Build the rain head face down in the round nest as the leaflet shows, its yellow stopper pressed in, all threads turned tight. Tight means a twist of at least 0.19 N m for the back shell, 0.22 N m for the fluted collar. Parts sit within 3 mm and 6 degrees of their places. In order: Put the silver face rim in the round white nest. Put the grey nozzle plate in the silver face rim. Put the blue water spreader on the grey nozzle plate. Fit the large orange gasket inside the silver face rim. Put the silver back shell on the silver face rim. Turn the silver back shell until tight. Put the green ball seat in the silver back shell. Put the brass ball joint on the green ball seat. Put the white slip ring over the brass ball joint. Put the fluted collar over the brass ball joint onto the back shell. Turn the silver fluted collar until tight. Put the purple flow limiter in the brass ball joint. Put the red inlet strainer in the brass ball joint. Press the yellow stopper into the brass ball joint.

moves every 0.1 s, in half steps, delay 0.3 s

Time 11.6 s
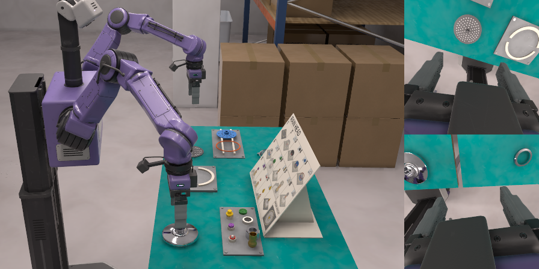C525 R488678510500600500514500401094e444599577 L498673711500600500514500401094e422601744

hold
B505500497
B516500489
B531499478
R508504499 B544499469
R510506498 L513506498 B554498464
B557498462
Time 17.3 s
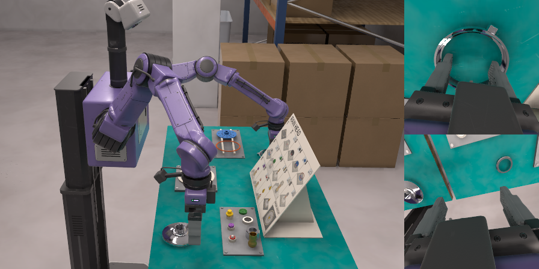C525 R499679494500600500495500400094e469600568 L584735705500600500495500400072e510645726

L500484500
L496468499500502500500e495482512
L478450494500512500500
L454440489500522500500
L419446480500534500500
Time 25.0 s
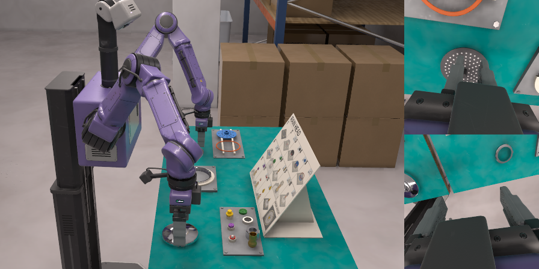C525 R487679494500600500494500400094e457600569 L503725713500600500494500400028e464604748

hold
hold
hold
hold
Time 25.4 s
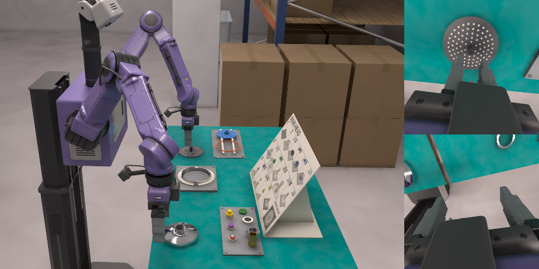C525 R479678495500600500495500400094e449599570 L493725714501600500495500400028e454604749

hold
hold
hold
hold
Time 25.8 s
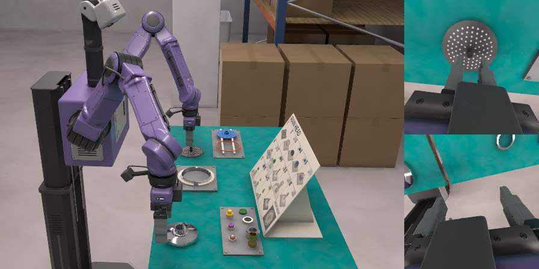C525 R479678495500600500495500400094e449600569 L494725714500600500495500400028e455604749

hold
hold
hold
hold
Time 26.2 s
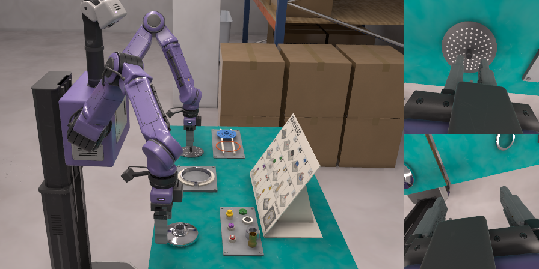C525 R479679495500600500495500400094e449600569 L494725714500600500495500400028e455604749

L506512505
L511524509
L511534509
L508540507
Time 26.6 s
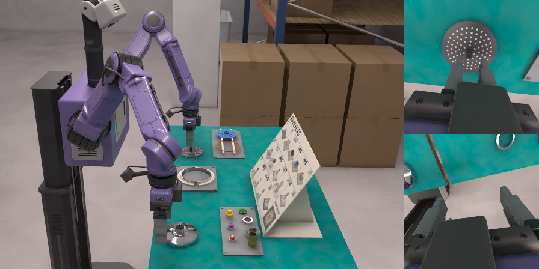C525 R479679495500600500495500400094e449600569 L494725714500600500495500400028e455604749

L505536504
L502530501
hold
hold
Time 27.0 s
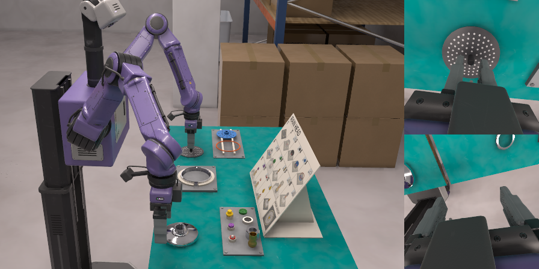C525 R479678495500600500495500400094e449599569 L496730715500600500495500400028e459606748

hold
hold
R500500500500500500460 L500500500500500500472
hold
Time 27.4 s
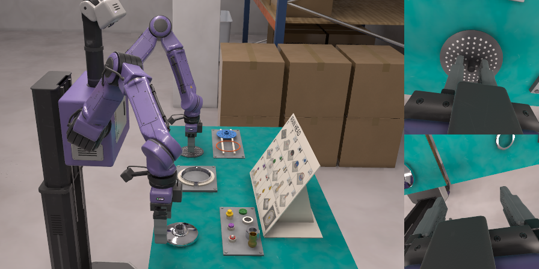C525 R479679495500600500495500400094e449599569 L496733715500600500495500400028e462608746

hold
hold
R500502503500498500500 L500498500
R501510517500492500500 L500488500
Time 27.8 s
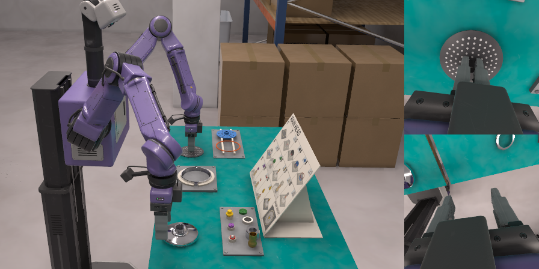C525 R479679495500600500495500400054e449600569 L496733715500600500495500400011e462608746

R502520537500482500500 L500474497
R506538566500468500500 L501454487e470484511
R508552592500456500500 L502442467e469480505
R509562609500446500500 L505442433e487478478
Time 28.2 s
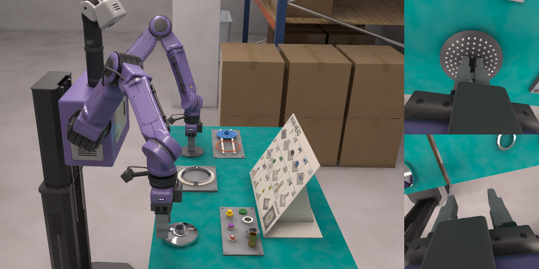C525 R480679496500600500497500400054e449599570 L496732715500600500495500400011e462608746

R509568617500442500500 L510454400e512482450
R511570618500440500500 L513470376e535488424
R511572618500440500500 L515482362e544496411
R509572620502440501500 L514492356e547502403
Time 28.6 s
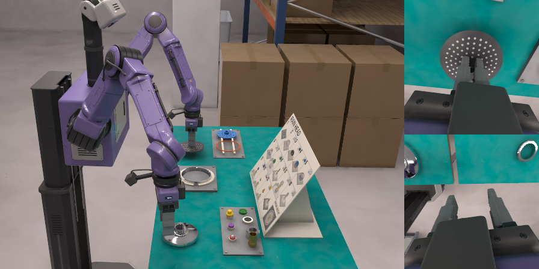C525 R481687510500600500521500402054e448597577 L496724709500600500495500400011e458605747

R510570623502440501500 L513498355e547510400
R510570623502440501500 L513502355e544516401
R509570620500440500500 L514504356e540522400
R511572618501440498500 L514508366e535526406
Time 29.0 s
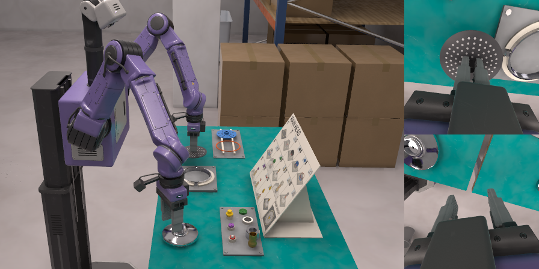C525 R483699529500600500552500414054e446594585 L499721688500600501495501400011e463603733

R511572616501442498500 L510512382e530528417
R509570606503446500500 L507518413
R506564593502452501500 L503522444
R505554568500464500500 L504518471
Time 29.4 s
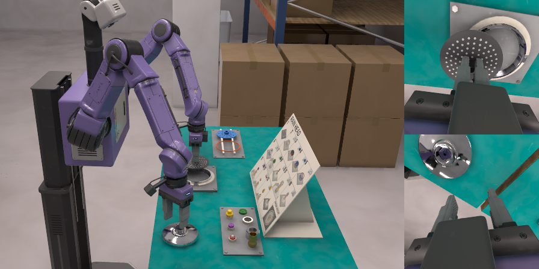C525 R485711548500600499577500436054e446594590 L500722666500600501495501400011e470606717

R503540545501476498500
R502526523501488498500 L501504496
hold
hold
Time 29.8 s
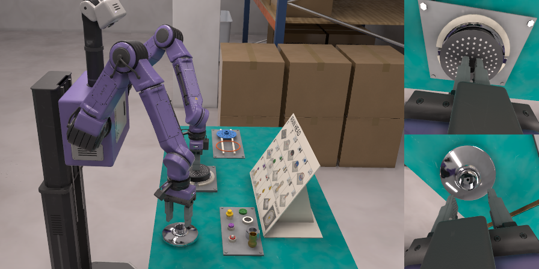C525 R487721562500600499590500457054e450596591 L501725657500600500495500400011e473609708

hold
hold
L500504500
L500510500
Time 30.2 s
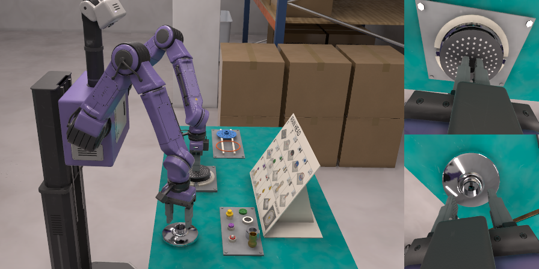C525 R487723564500600500592500460054e451597590 L501725656500600500495500400011e473610708

L500512500
L502512501
L502510501
L500512500
L500514500
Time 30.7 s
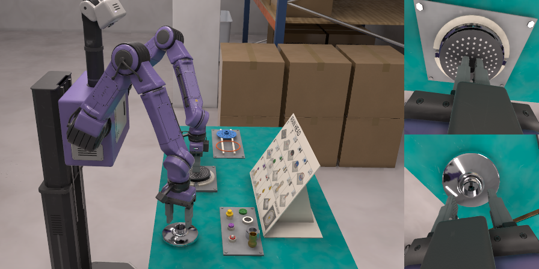C525 R487723564500600500592500460054e451597590 L501726656500600500495500400011e473610707

L500518500
L500518500
L500514500
L500508500
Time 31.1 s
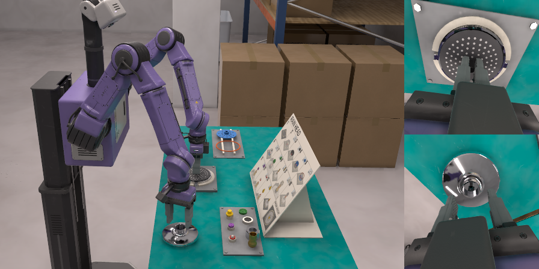C525 R487723564500600500592500460054e451597590 L501728656500600500495500400011e474611706

L500506500
hold
hold
hold
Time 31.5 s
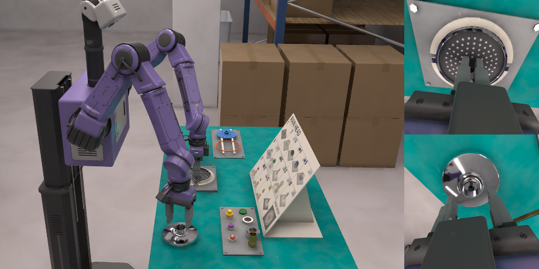C525 R487723564500600500592500460054e451597590 L501731656500600500495500400011e475612705

L500502500500500500516
hold
hold
hold
hold
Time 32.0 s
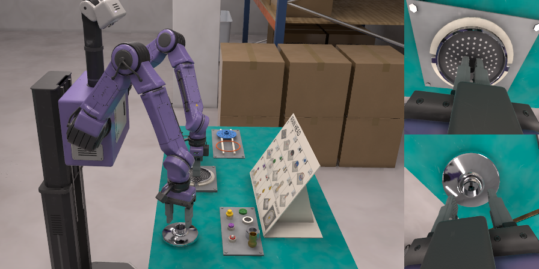C525 R487723564500600500592500460054e451597590 L501731656500600500495500400024e475613705

hold
L500478500500500500511
L500458506
L509446529
L518448561e482474569
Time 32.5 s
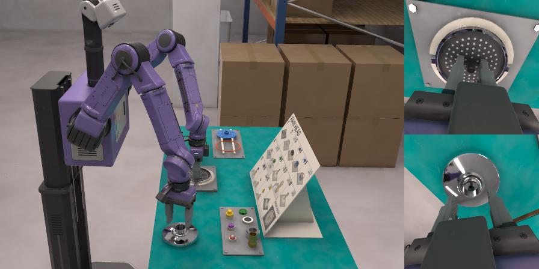C525 R487723564500600500592500460054e451597590 L501731656500600500495500400038e475613705

L531462596e488482590
L539474622e487492603
L546486639e487500606
L548494643e486506604
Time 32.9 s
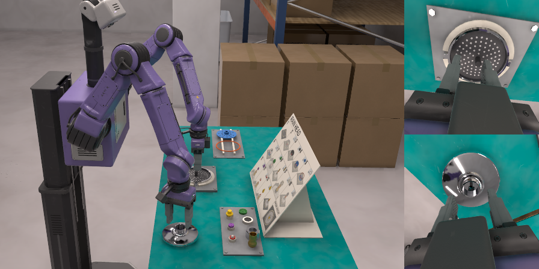C525 R487723564500600500592500460054e451597590 L503723662500600500495500400038e472609710

L547498644e483512602
L547500644e481518598
L548500646e478522595
L548500646e478526589
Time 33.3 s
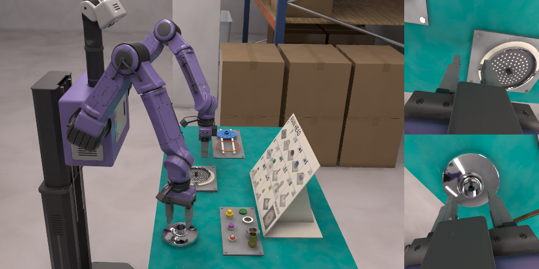C525 R487723564500600500592500460054e451597590 L511721683500600499495499400038e471608727

L547502647e477528584
L547502647e477532578
L547500647e478536571
L548500646e479538564
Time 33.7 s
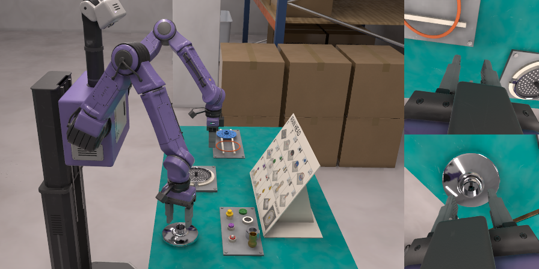C525 R487723564500600500592500460054e451597590 L519721706500600499495499400038e468611743

L548502646e484542558
L547504644e488544550
L545508637e494544543
L541510623e498542533
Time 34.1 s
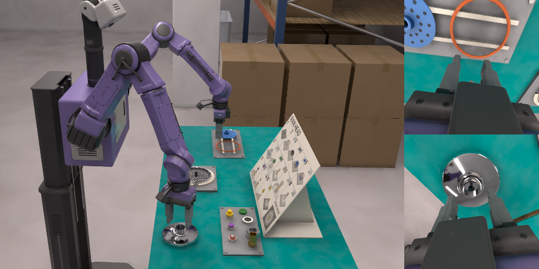C525 R487723564500600500592500460054e451597590 L527721729500600499495499400038e464617755

L530514593e504536522
L521518561
L512516532
hold
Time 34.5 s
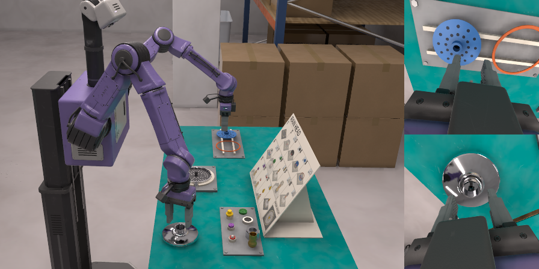C525 R487723564500600500592500460054e451596590 L534722750500600499495499400038e463624763

hold
hold
hold
L501516498
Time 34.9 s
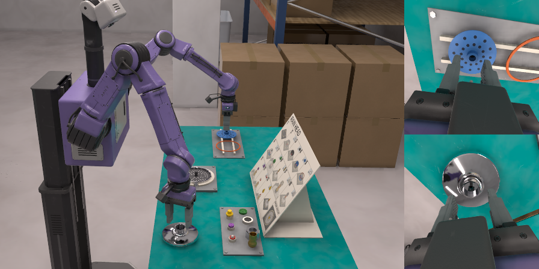C525 R487723564500600500592500460054e451596590 L536724755500600500495500400038e464628765

L503530497
L503538497
L503534497
L501522498
hold
